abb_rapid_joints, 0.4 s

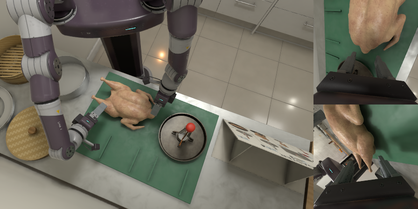R joints 3 73 34 25 -155 -101 -42, 421 -118 111, -71 46 -53, 17 -63 -76, 72. L joints 3 34 37 101 -71 -22 124, 441 131 98, 26 -33 -91, -77 49 -40, 57. Torso joints 864. Base. Camera 696 69 891, -32 8 -94, 17 99 2
T_ROB_R: MoveAbsJ [3.4,72.5,34.3,25.0,-155.1,-101.1,-42.1], vmax, fine, tool0;
T_ROB_R: g_MoveTo 72.4;
T_ROB_L: MoveAbsJ [3.1,34.5,37.4,100.6,-70.6,-21.6,124.5], vmax, fine, tool0;
T_ROB_L: g_MoveTo 56.5;
Set_torso [864.2];
Set_base [0.0,0.0,0.0];

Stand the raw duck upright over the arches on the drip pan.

T_ROB_R: MoveAbsJ [1.4,68.5,41.3,28.6,-153.4,-94.2,-43.7], vmax, fine, tool0;
T_ROB_L: MoveAbsJ [1.1,41.4,38.3,93.3,-67.1,-21.6,122.9], vmax, fine, tool0;
